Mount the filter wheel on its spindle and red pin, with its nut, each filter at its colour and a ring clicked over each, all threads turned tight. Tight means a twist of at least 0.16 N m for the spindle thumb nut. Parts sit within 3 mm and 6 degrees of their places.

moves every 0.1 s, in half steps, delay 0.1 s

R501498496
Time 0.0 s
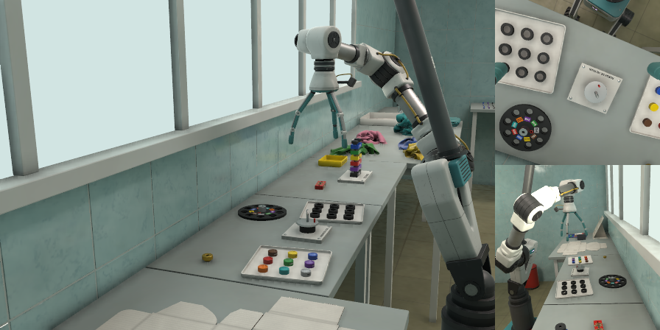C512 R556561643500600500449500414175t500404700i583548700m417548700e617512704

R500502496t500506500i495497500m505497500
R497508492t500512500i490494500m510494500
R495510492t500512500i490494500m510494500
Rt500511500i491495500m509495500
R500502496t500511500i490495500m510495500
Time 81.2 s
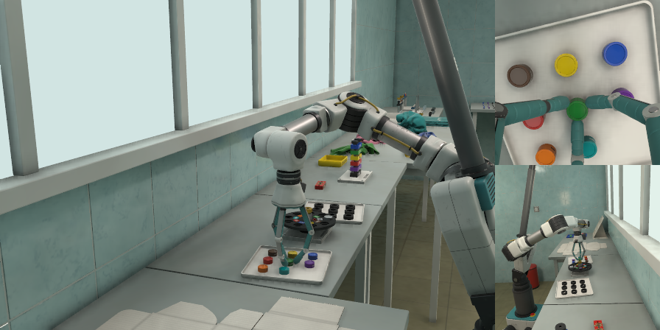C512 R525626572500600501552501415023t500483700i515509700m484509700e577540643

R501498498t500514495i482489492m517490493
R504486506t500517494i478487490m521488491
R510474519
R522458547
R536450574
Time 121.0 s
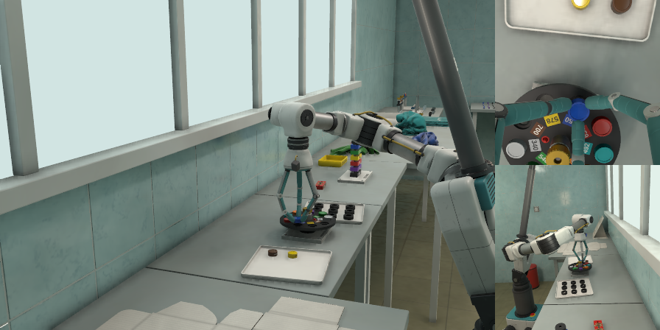C512 R535613618500600501423500564020t500486698i514508699m485509699e598559676

R501510496t500510497i484492494m516491494
Rt500503499i494497498m505497498
R501504498t500499500i501500500m499500500
Rt500499500i501500500m499501500
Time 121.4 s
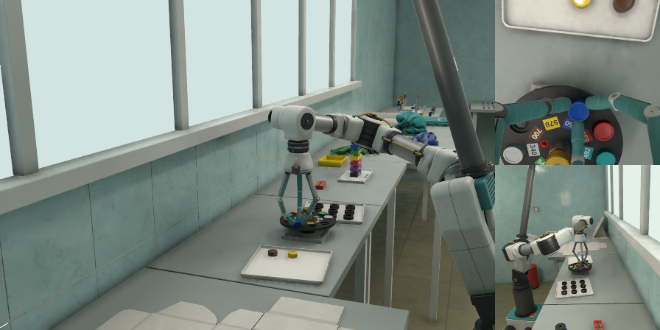C512 R535615617500600501423500564021t500485699i515509699m484509699e598560676

Rt500498500i502501500m499501500
Rt500498500i502501500m499501500
Rt500494500i504503500m496502500
Rt500494500
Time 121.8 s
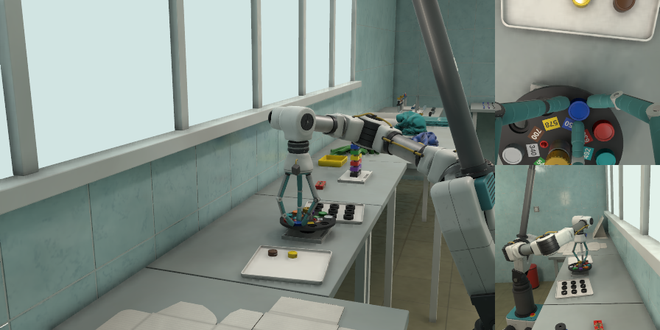C512 R535615618500600501423500564025t500483699i517510699m483511699e598560677

hold
R500496496
R498486489t500499501i501500500
R496476473
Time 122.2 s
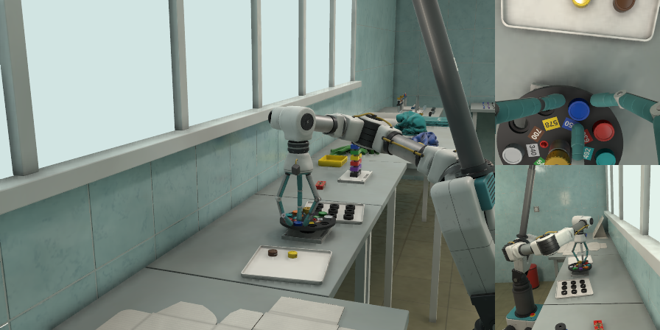C512 R535615618500600501423500564035t500477699i520512699m479512699e598560677

R489474440
R482482407e446480451
R477498382500498500500e430486436
R476514375e430490432
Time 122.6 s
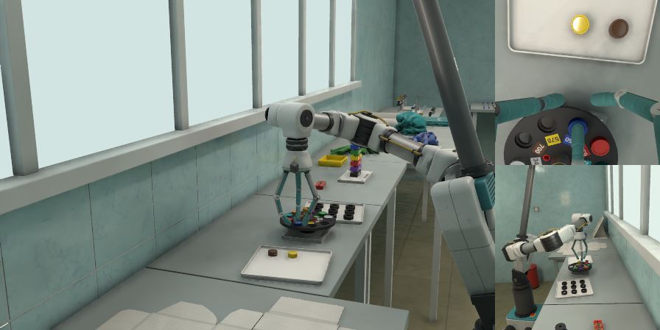C512 R533612610500600501423500564036t500476700i521512699m479512699e593558672

R479530382e435504436
R481538400499498502500e444518446
R488540433e462524466
R494534461e479522483
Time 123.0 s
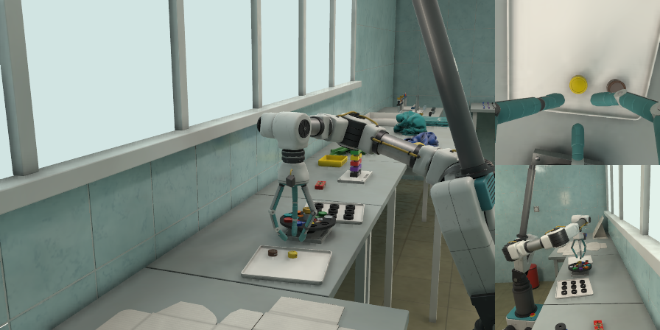C512 R529617588500600501423500563036t500476700i521512699m479512699e581556660

R499520485
hold
hold
R501500498
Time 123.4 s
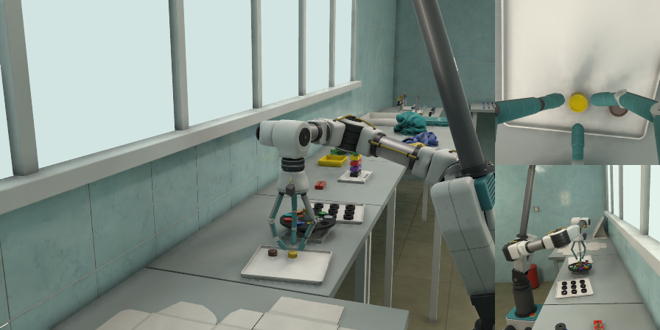C512 R528621585500600500422499563036t500476700i521512699m479512699e578559657

hold
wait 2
R499508497
R498518495
R498524495
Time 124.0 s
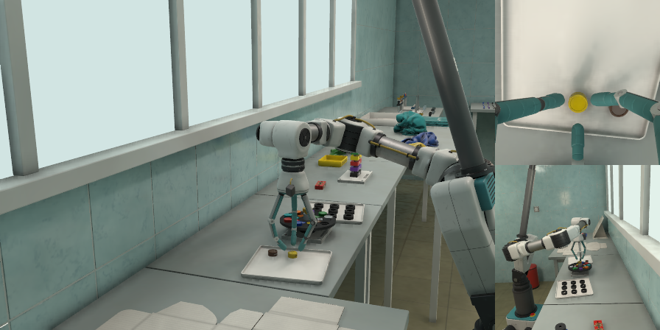C512 R528621585500600500422500563036t500476700i521512699m479512699e578559658

R500522496t500503500i498499500m502499500
R501514498t500506500i496498500m504497500
R501508498
Rt500506500i496498500m503498500
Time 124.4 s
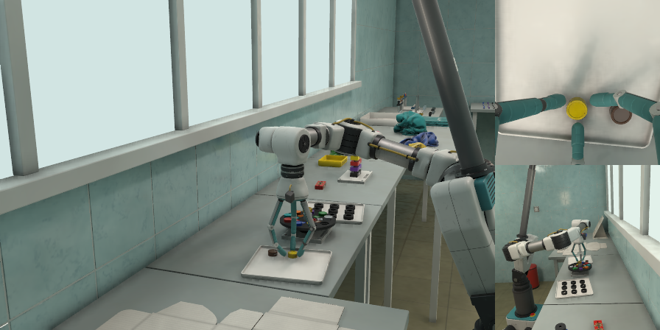C512 R528625585500600500422500563033t500478700i520512699m480512699e578561658

Rt500506500i496498500m504498500
Rt500506500i496498500
Rt500500499i500499500m499500500
Rt500507497i492495497m507495497
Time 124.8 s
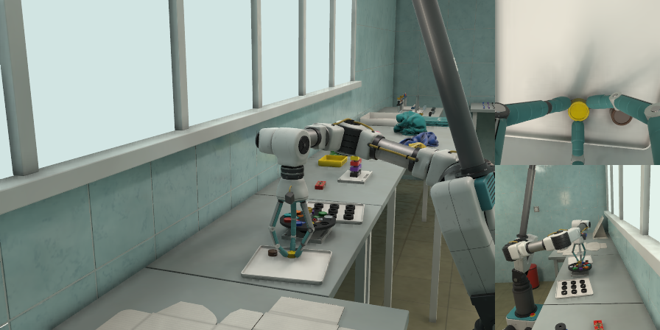C512 R528625585500600500422500563023t500485700i516510700m484510700e578561658

Rt500513495i485491494m516490494
hold
R504492501
R506480507t500511497
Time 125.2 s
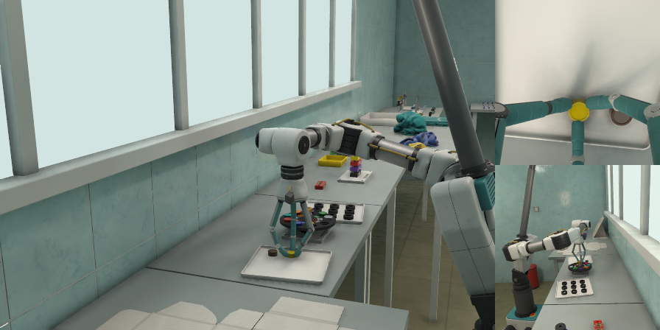C512 R528626585500600500422500563020t500486699i515509699m485509699e578562658

R515462523500514500500
R526444542500536500500
R537436564500566500500
R542436574500594500500e567462554
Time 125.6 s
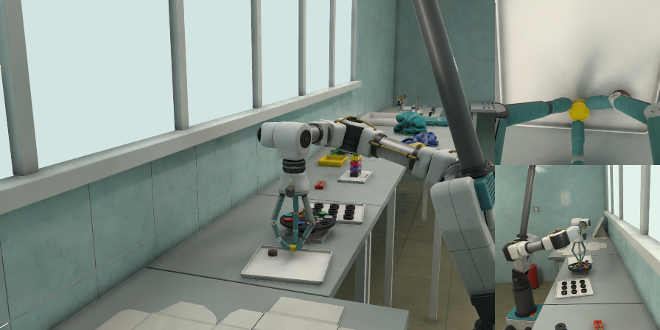C512 R530621588500600500427500569020t500486699i515509699m485509699e581559660

R545444578501612498500e573460554
R545452578501620498500
R545462578500612500500t500512496i483491494m517490494
R543476577500594500500t500514495i481490493m519489493
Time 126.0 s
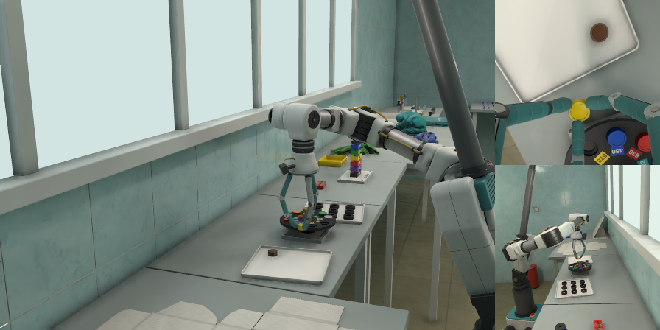C512 R537611602500600500479500598020t500486699i515509699m485509699e593552670

R537494564500566500500t500516494i479488491m521488491
R524510542501536498500t500510497i486492495m515491495
R512516518
hold
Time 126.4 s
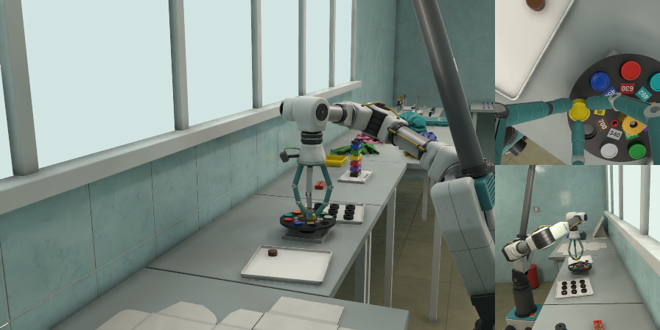C512 R544609614499600500524500597020t500487699i514509699m485510699e604551677

R501502498
hold
hold
hold
R501506498
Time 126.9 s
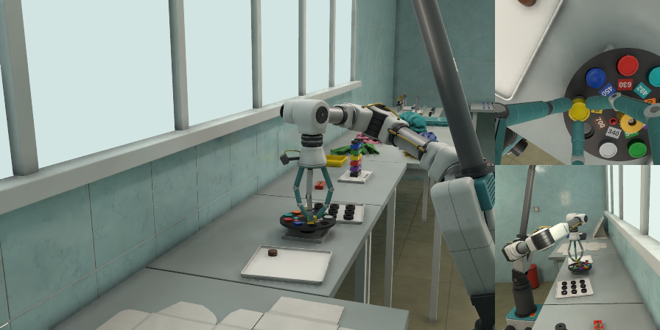C512 R544610615500600500525500597020t500486699i514509699m484510699e604552678

R503514499
R502520501
R502518501
R501514498
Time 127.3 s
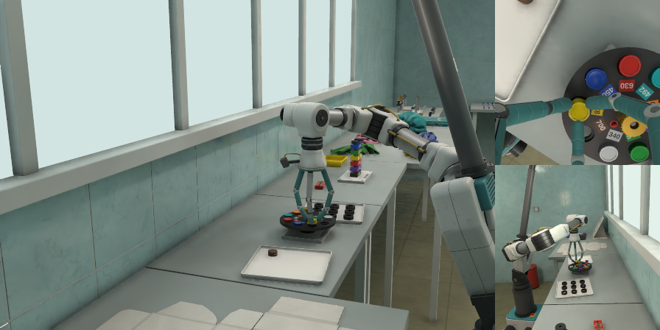C512 R544613615500600500525500597020t500486699i514509699m484510699e605553678

R501510496t500508498i489494496m512494496
Rt500503499i496498499m504498499
R501502496t500499500i501500500m499500500
Rt500499500i501501500m499501500
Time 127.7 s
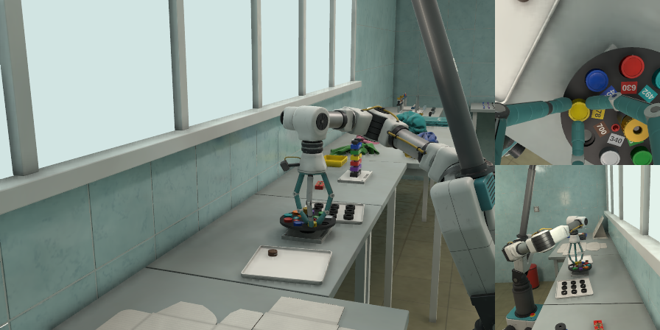C512 R544615615500600500525500597021t500486699i515509699m484510700e605554679

Rt500498500i501501500m499501500
Rt500498500i502501500m498501500
Rt500493500i505502500m495502500
Rt500493500m496502500
Rm498501500
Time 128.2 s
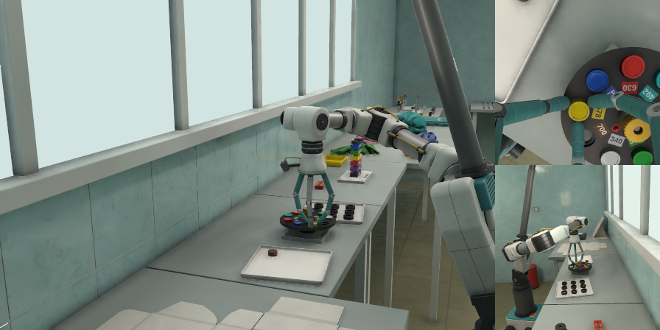C512 R545615615500600500525500597027t500483699i517511699m482511700e605555679

R499496497t500498500
R494488493t500499500
R485478483e488484487
R463472462
